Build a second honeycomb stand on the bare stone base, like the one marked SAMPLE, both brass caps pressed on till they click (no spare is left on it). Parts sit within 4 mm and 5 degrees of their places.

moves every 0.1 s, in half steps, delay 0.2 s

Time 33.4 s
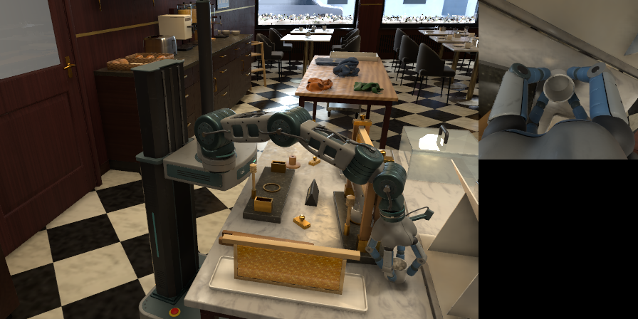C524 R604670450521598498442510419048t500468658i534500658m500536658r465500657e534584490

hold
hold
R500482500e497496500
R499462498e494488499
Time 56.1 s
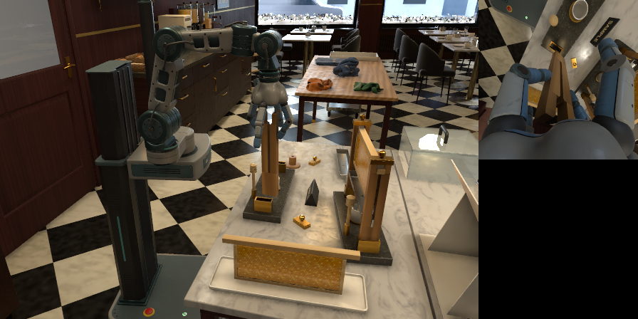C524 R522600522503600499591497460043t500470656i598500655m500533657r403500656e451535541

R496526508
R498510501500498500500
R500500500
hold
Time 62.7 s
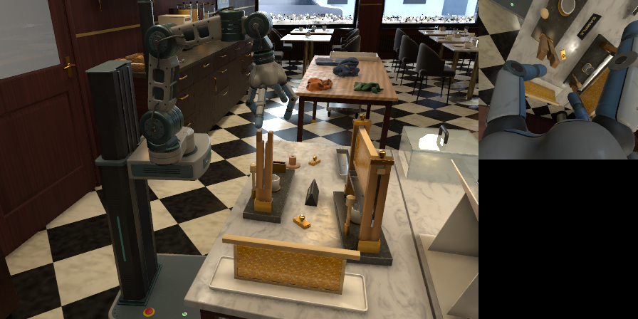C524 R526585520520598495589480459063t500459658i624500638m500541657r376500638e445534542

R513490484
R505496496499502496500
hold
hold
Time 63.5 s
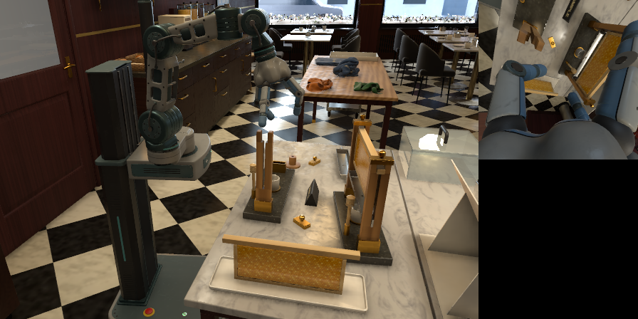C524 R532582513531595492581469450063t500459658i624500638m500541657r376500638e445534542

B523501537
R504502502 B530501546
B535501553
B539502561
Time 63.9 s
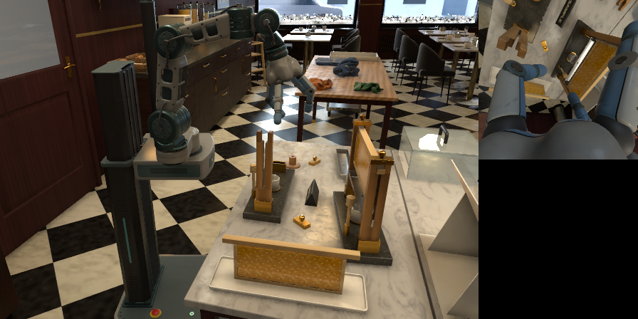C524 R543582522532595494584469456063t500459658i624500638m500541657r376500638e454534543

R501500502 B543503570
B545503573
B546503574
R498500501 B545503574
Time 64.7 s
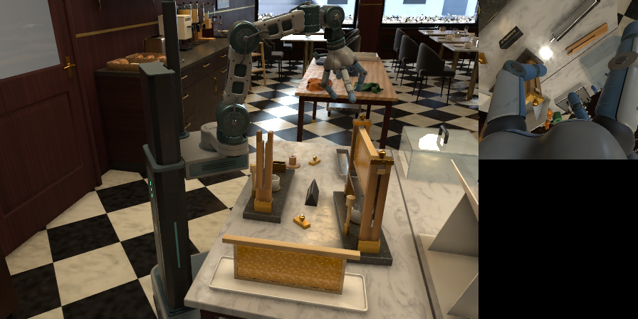C524 R597582581531595508595469494063t500459658i624500638m500541657r376500638e507534564

B526501542
R499498498 B519501532
R497498497 B512501520
hold
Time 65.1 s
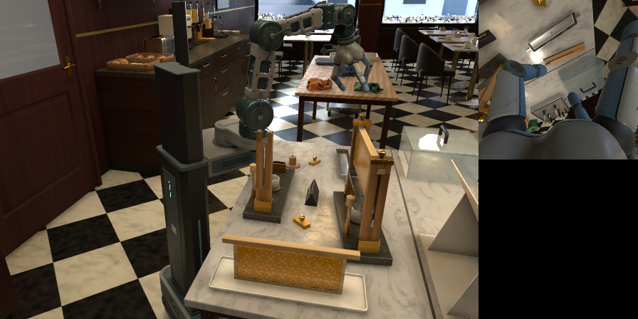C524 R610582609529595512595469510063t500459658i624500638m500541657r376500638e524534578

R499500496
hold
hold
hold
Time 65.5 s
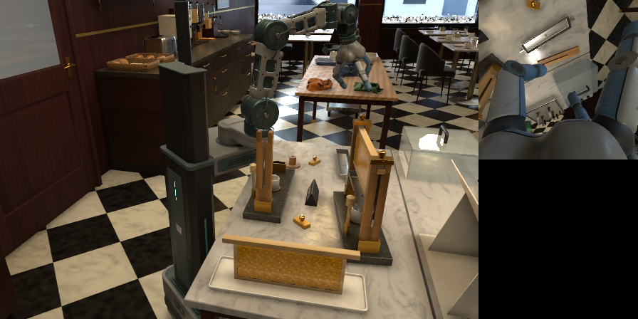C524 R612582614529595513594469513063t500459658i624500638m500541657r376500638e527534581

R513526497500504503500 B500500500
R526554494499508506500
R539576494498512504500
R542584491500516503500
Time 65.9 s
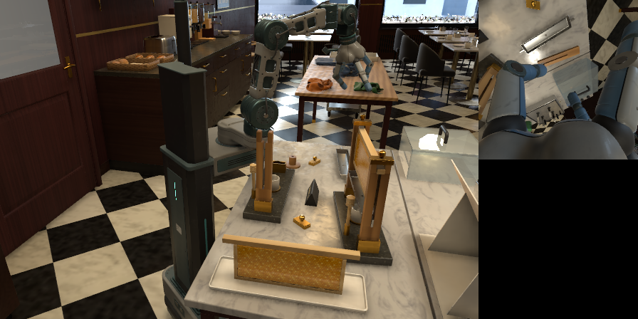C524 R613584614529595513595470512063t500459658i624500638m500541657r376500638e528534581

R542588491502518499500
R544590490503518495500
R544590490505518493500
R542590491505520493500
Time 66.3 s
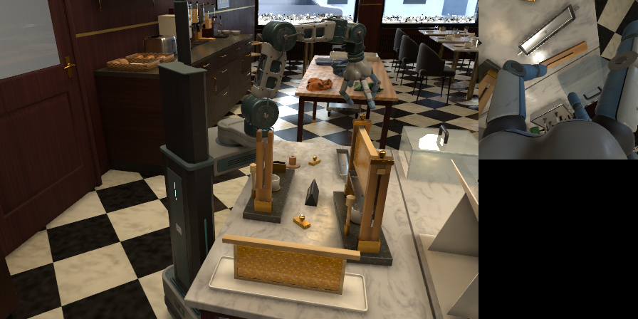C524 R621601612527596510596473502063t500459658i624500638m500541657r376500638e535536583

R544590490503520497500
R544590490504520502500
R545590491503518510500e573540512
R545588491500518518500
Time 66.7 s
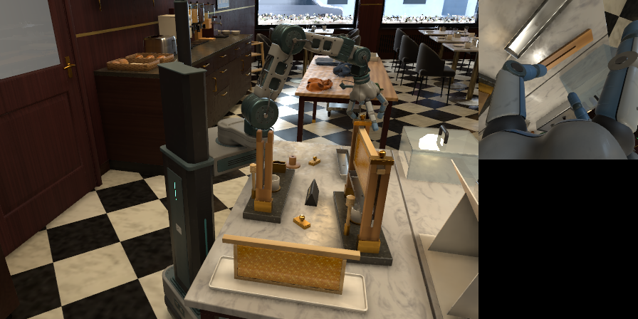C524 R631620610531595509595470488063t500459658i624500638m500541657r376500638e544539585

R543582493495516525500
R543578495495514528500
R539578494493514529500
R535580492493514526500
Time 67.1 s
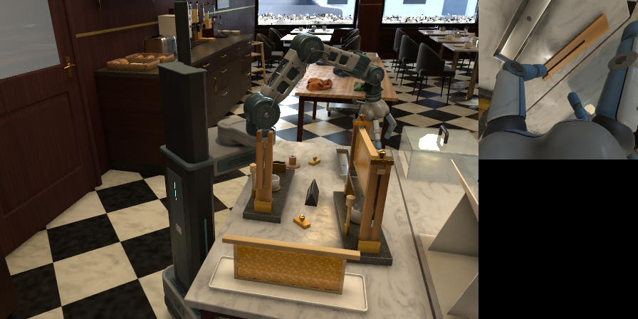C524 R639639608519598505595483475063t500459658i624500638m500541657r376500638e562548589

R522572498496510517500
R510558499498506507500
R502530499
R500510500
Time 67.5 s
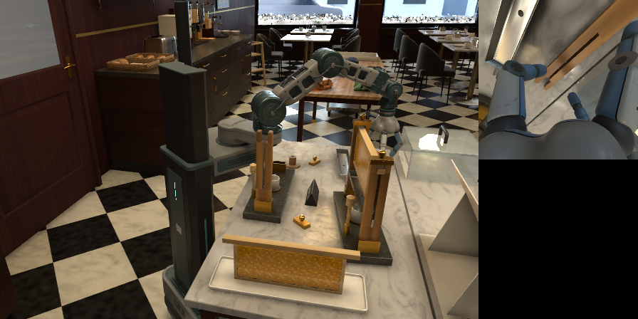C524 R646655607500600501594500467063t500459658i624500638m500541657r376500638e580562595

hold
hold
R500520500
R500542500e510524499
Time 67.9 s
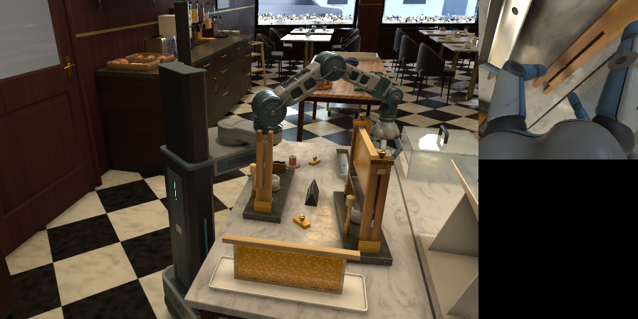C524 R646659607500600500594500466063t500459658i624500638m500541657r376500638e582564595

R499554498e512530498
R500552497499500498500
R500546497
R501538502
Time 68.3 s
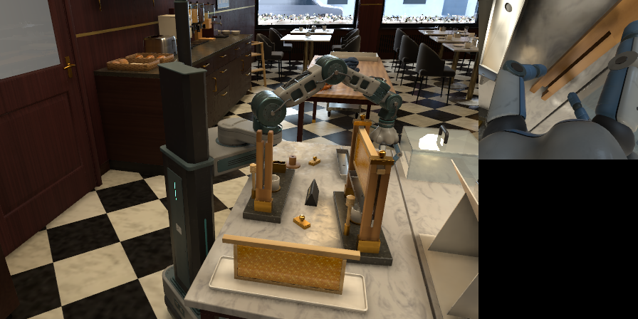C524 R646666607500600500594500466063t500459658i624500638m500541657r376500638e583568595

R500520500
hold
hold
hold
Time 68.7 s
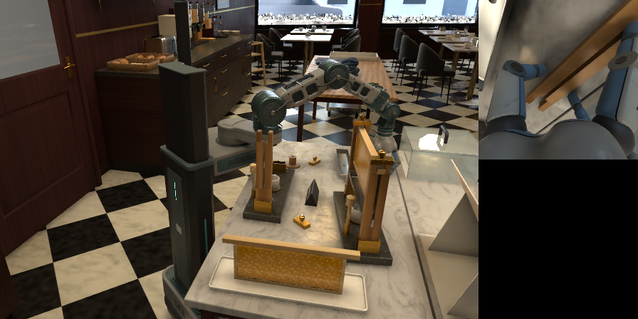C524 R646674606500600500594500466063t500459658i624500638m500541657r376500638e585571596

Rt500506500m500495500
hold
Rt500506500
Rt500506500m500496500
Rt500506500m500496500
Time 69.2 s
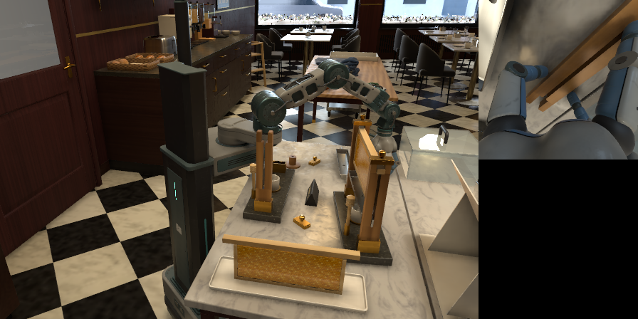C524 R646674606500600500594499466056t500463658i624500638m500538657r376500638e585571596

Rt500501499m500496500
Rm500499500
Rt500504499i499500501m500496499r501500501
Rt500508498i496500504m500491497r503500503
Rt500510497i493500506m500488496r507500506
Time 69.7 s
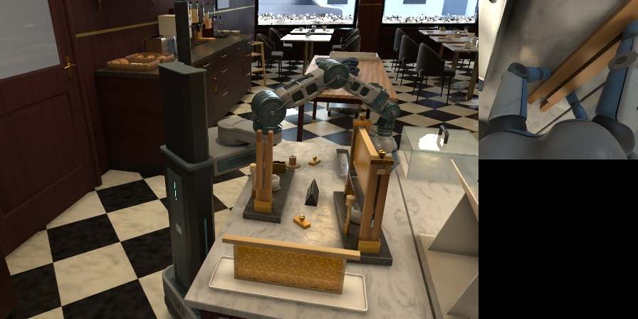C524 R646674606500600500594499466048t500467657i624500638m500534657r376500638e585571596

Ri493500506r507500506
Ri493500505m500487495r507500505
Ri493500505r507500505
Ri493500505r507500505
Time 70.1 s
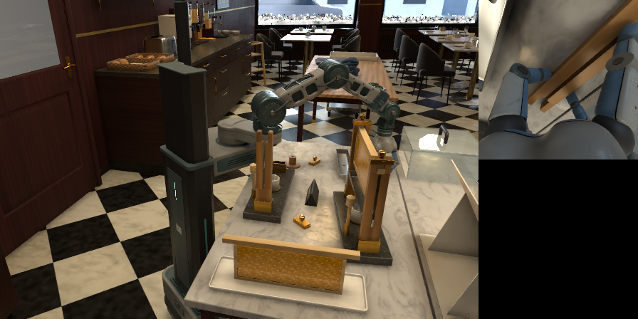C524 R646674606501600500594499466045t500470657i620500642m500534657r382500644e585571596

Ri493500505m500488496r507500505
Ri493500505r507500505
R500490500t500507498m500491497r507500504
R500468500t500505499i493500505m500492498r506500503
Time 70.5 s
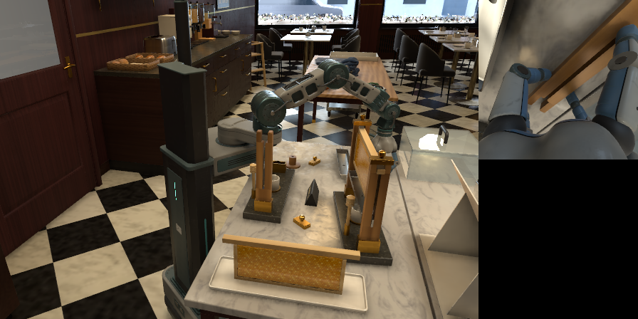C524 R646674606501600500594499466045t500469657i618500643m500534657r391500650e585571595

R500442500i493500505m500493498r503500502
R499420498t500504499i493500505m500494498r503500501
R498408491i494500504m500494498r500500499
R496402485i495500503r498500498e473464486
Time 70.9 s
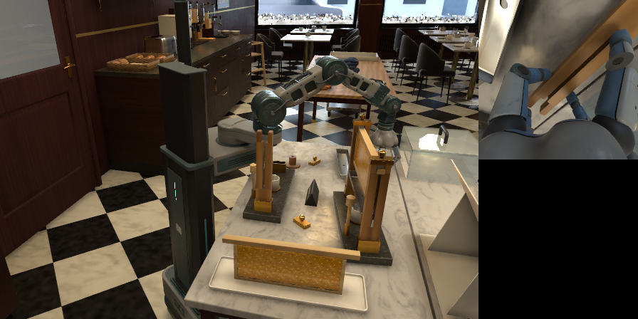C524 R646666606501600500594499466045t500469657i611500648m500534657r397500653e584568595

R493402480t500503499i498500501m500495499r495500498
R490404472i501500499r495500498
R488410471i503500499r496500498
R492418475i503500498m500495498
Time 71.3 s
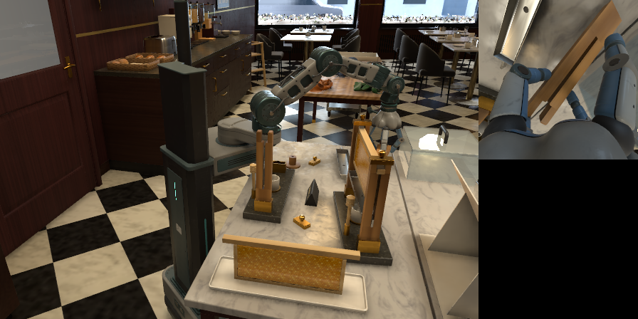C524 R645645603501600500594499466046t500469657i606500651m500535658r394500652e577559593

R503430503i502500499r498500498
R519448547
R528466581i502500499r498500499
R531478587
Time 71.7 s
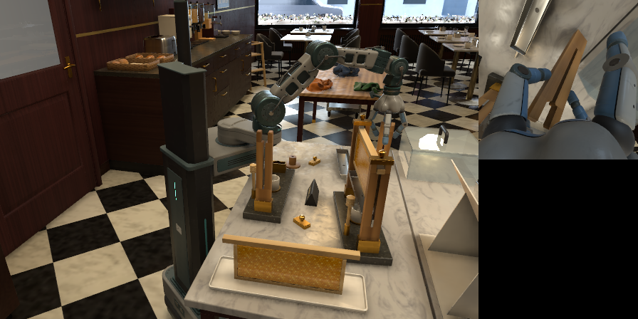C524 R644629601501600500594499466046t500469657i609500650m500535657r391500650e573553591

R527486576r499500499
R525494565
R520498551e524522535
R515502540i501500499e519522526
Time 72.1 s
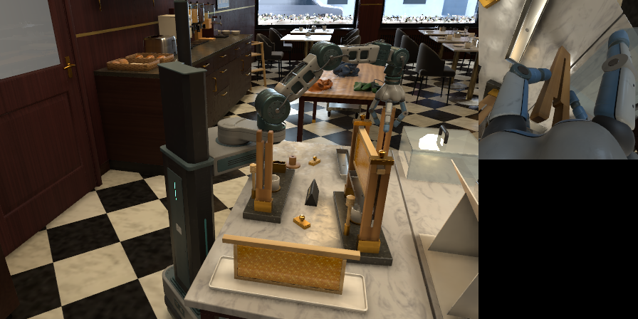C524 R650624618500600500594500466046t500469657i611500649m500535657r389500649e579555601

R509502526
hold
hold
hold
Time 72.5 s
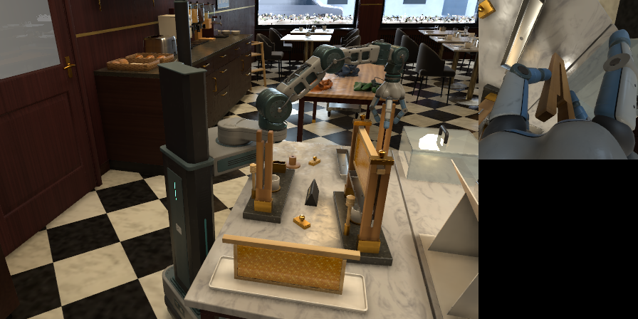C524 R653624625500600499594500466046t500469657i612500648m500535657r389500648e583559607

hold
R501492502t500505498m500492497r498500499
R500482500t500512495i499500500m500481493r499500500
R500474500t500519491i496500502m500470486r503500502
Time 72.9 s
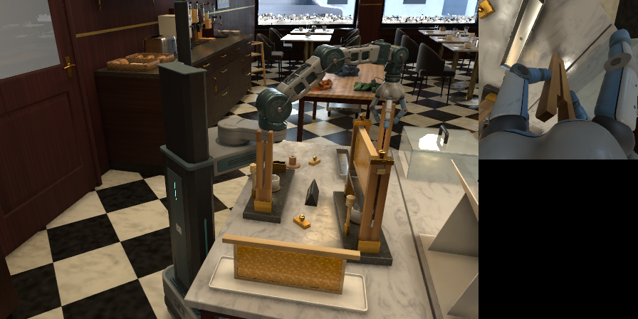C524 R653624625500600500594499466046t500469657i612500648m500535657r389500648e583559608

R497470503t500522490i493500505m500465483r507500504
R487466506500498497500i494500504r507500505
R472462510502498493500t500521490i493500504r507500504
R447460518507496486500i495500503r508500504
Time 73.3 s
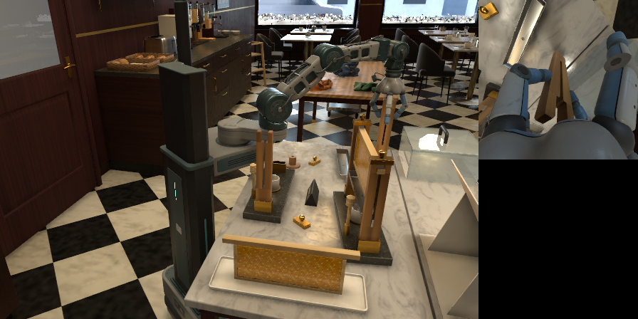C524 R653619625501600500594499466043t500471656i607500651m500534657r392500650e583558608

R427466528509492482500i494500503r504500502
R413470533506490485500i495500502r505500502
R413474536504492492500
R426478530502494496500
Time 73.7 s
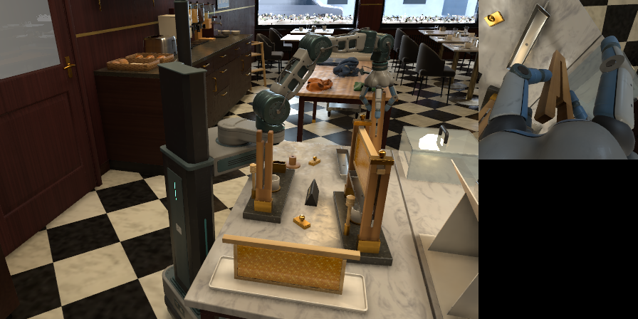C524 R641612630511599504595491470043t500471656i601500654m500534657r399500654e569549603

R443484522502494496500
R466490513
hold
hold
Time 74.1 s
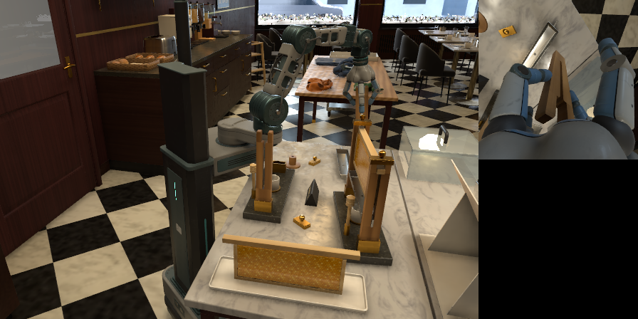C524 R627608636516599506596486474043t500471656i598500655m500534657r403500656e554541600

hold
hold
B497500498
B487500493
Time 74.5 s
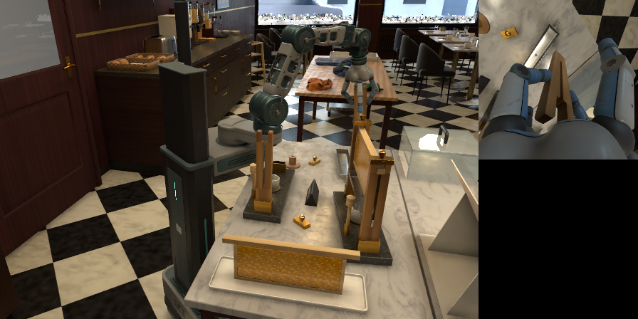C524 R627608636515599506596487474043t500471656i598500655m500534657r403500656e552540599

B472500486
B459501479
R496496495502500499500 B450501474
B444501472
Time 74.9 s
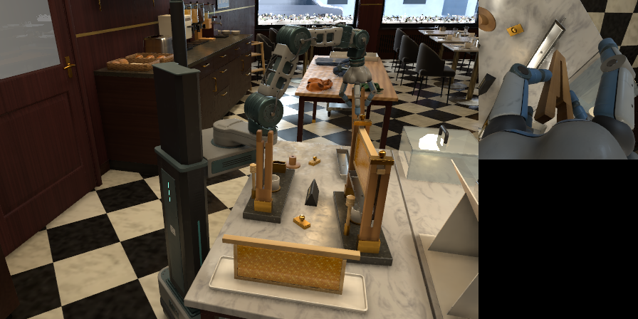C524 R621608627515599505595487471043t500471656i598500655m500534657r403500656e548540595

B442501471
B444502470
B449501473
B459501481
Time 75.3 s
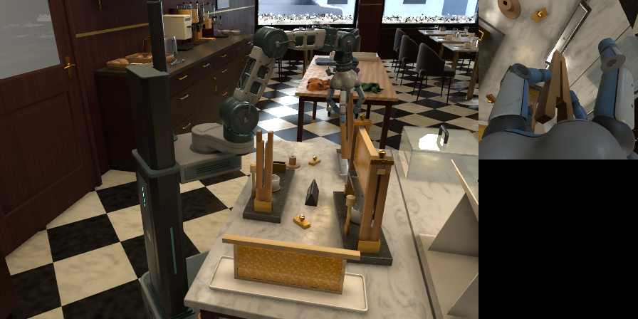C524 R601607601516599504592487463043t500471656i598500655m500534657r403500656e527540576

B471500487
R504500505 B486500493
hold
hold
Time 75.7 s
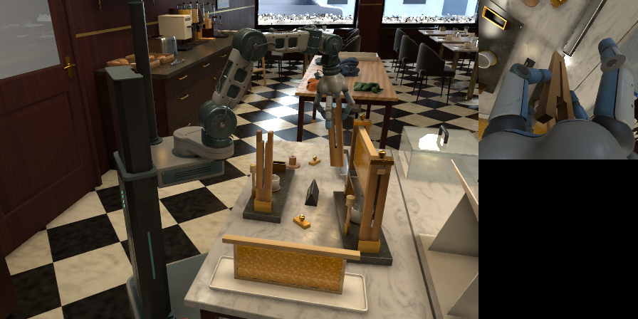C524 R588607586516599504590487458043t500471656i598500655m500534657r403500656e509540563

hold
hold
hold
hold
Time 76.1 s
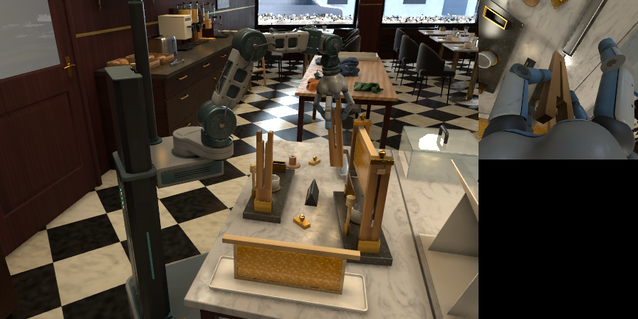C524 R588607586516599503590487458043t500471656i598500655m500534657r403500656e508540563

hold
R472492507500498503500
R443486516500496503500
R419480521500492503500
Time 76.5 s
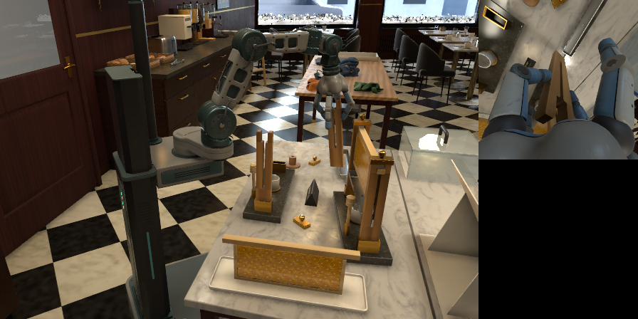C524 R588607586516599503590487458043t500471656i598500655m500534657r403500656e508540563

R409478522503490503500
R407480526503490503500
R404478525503490503500
R404478528499490508500
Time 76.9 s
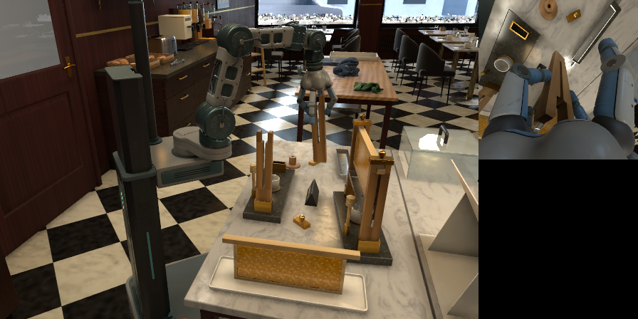C524 R571604591514599505592489463043t500471656i598500655m500534657r403500656e497536560

R405478527494490515500
R410484526491490518500
R417492525491492518500
R440514516493494514500
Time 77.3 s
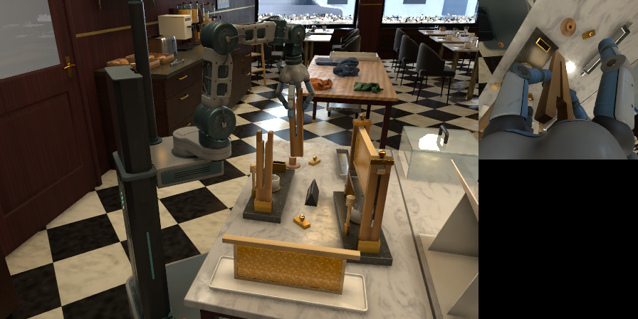C524 R551600596508600504595494470043t500471656i598500655m500534657r403500656e485534556

R471532509
R490528503
hold
hold
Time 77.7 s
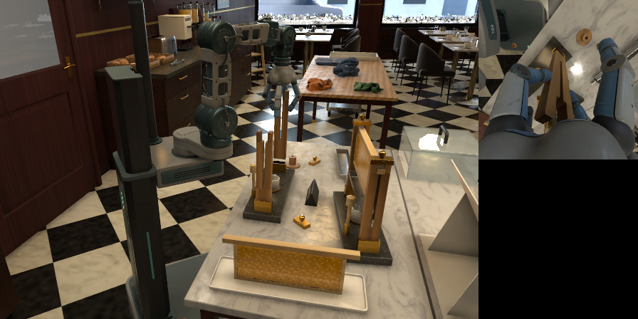C524 R540603599501600500596499473043t500471656i598500655m500534657r403500656e482533555

R500498500501500502500
hold
hold
hold
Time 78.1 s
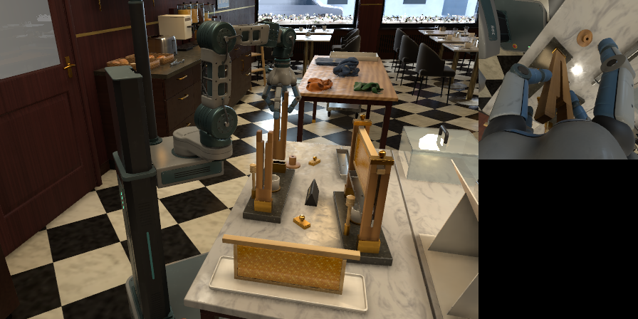C524 R540604599500600500596500473043t500471656i598500655m500534657r403500656e482533555

R502502499
R502506496
R502508496500498500500
R502508499
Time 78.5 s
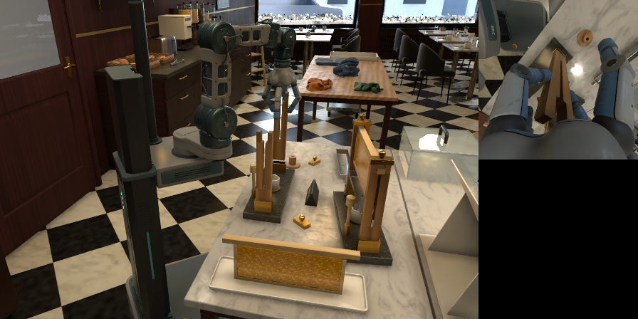C524 R540604599500600500596500473043t500471656i598500655m500534657r403500656e483533555

R500508500
R500510500
R500510500
R500510500
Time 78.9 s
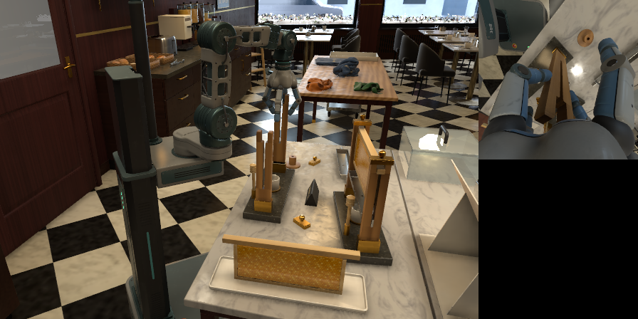C524 R540606599500600500597500474043t500471656i598500655m500534657r403500656e483533555

R498508501
R497508500
R500508500
R501508504
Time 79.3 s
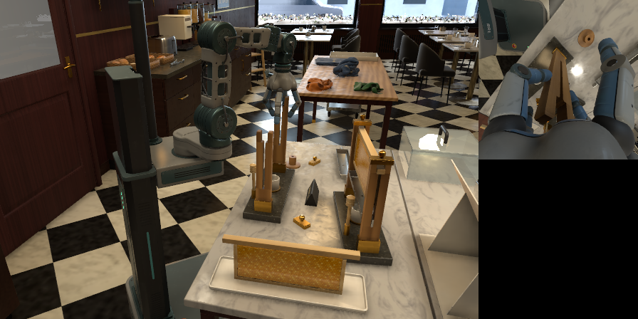C524 R540608599500600500597500474043t500471656i598500655m500534657r403500656e483534555

R501508507
R499508506
R499508506
R499510506
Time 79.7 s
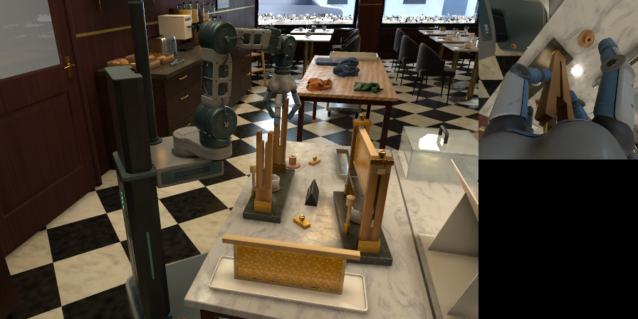C524 R540610600500600500597500474043t500471656i598500655m500534657r403500656e483534556

R499510508
R499508508
R499508506
R499508506
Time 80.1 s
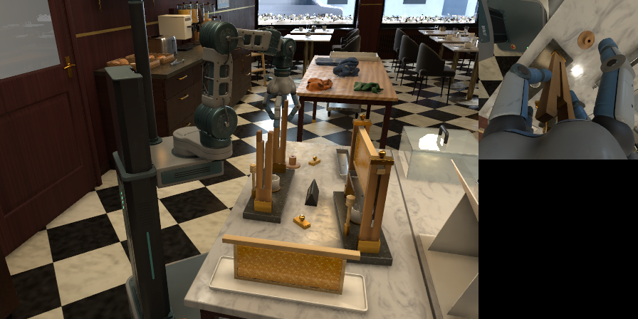C524 R540613601500600500597500474043t500471656i598500655m500534657r403500656e484534556

R499508506
R498508504
R498510501
R500510500
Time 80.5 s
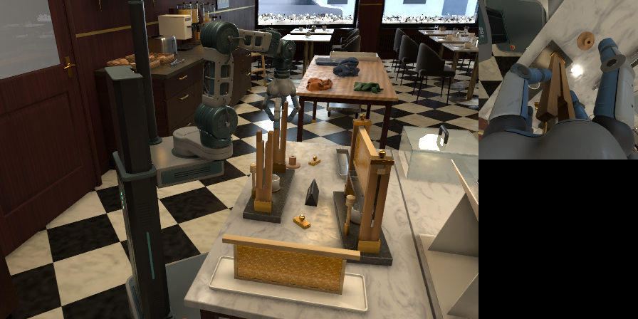C524 R540615602500600500597500474043t500471656i598500655m500534657r403500656e485534557

R500510500
R500508500t500520491i499500501m500465482
R500508500
R500510500
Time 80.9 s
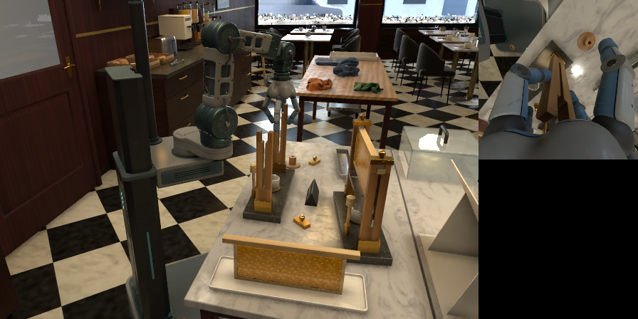C524 R540617602500600500597500474043t500471656i598500655m500533657r403500656e485534558

R499510498
R500500500
Rm500467483
hold
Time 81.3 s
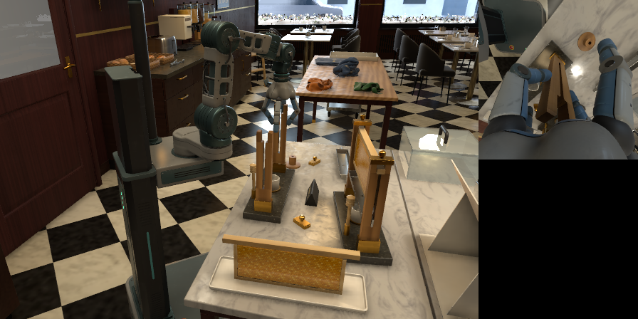C524 R540617602501600500597500474043t500471656i597500656m500533657r403500656e486534558

hold
R500500500
hold
Rm500466483
Rt500511497m500478492
Rt500490504i499500500m500503504r502500501
Rt500462507i497500501m500534507r503500502
Rt500445502m500555502r503500502
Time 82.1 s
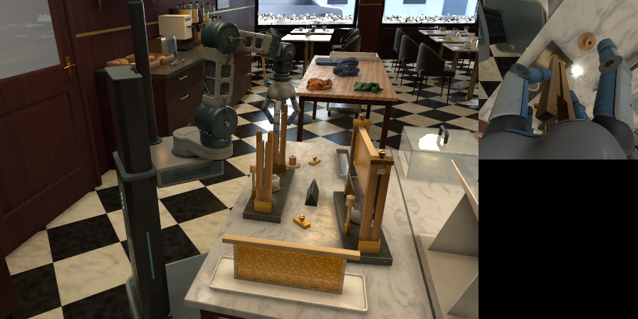C524 R540617602500600500597500474044t500470657i597500656m500533657r403500656e486534558

Rt500457499i498500501m500545499
Rt500475494m500530494
Rt500487496m500516495r501500500
hold
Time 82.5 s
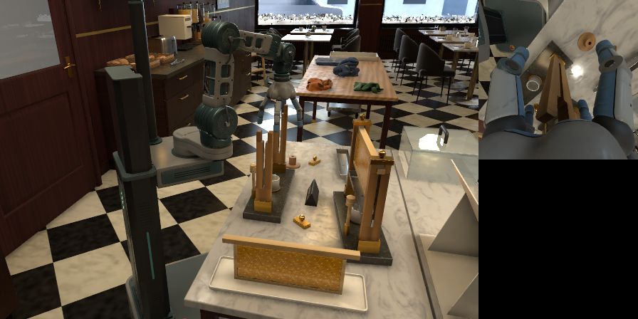C524 R540617602500600500597500474145t500417661i594500657m500581661r406500657e486534558

hold
hold
R501468502500498500500t500504500i495500500m500495500r505500500
R508436506502496499500t500512500i488500500m500488500r512500500
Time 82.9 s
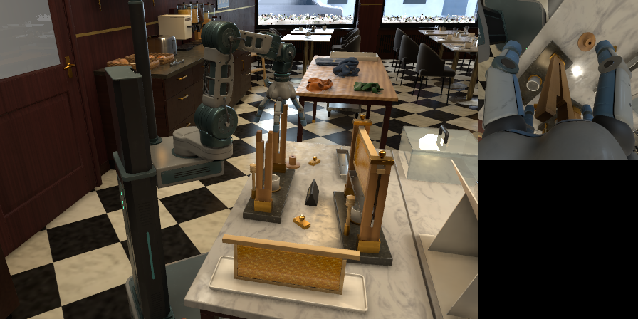C524 R540617602500600500597500474160t500407658i594500657m500593658r407500658e486534558

R524420516508490491500i488500500m500488500r512500500
R542422528513484484500t500510500i489500500m500489500r511500500
R553428539516480479500t500511500i489500500m500489500r511500500
R557438546515478474500t500511500i489500500m500489500r511500500
